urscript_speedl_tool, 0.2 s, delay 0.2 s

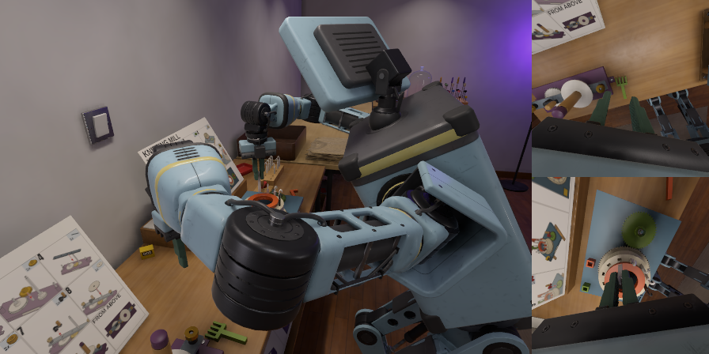R -38 425 954, 0 100 1, 97 0 23, 8. L -165 410 526, 1 100 0, 73 -1 68, 34. Base. Camera 620, -1 41 91, 100 4 0

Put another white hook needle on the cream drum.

speedl(in_tool([0.019, 0.003, 0.015, -0.01, -0.02, -0.02]), a=5) # right
rq_move(242) # right
speedl(in_tool([0.000, 0.000, 0.000, 0.00, 0.00, 0.00]), a=5) # left
rq_move(177) # left
set_base([0.000, 0.000, 0.00])
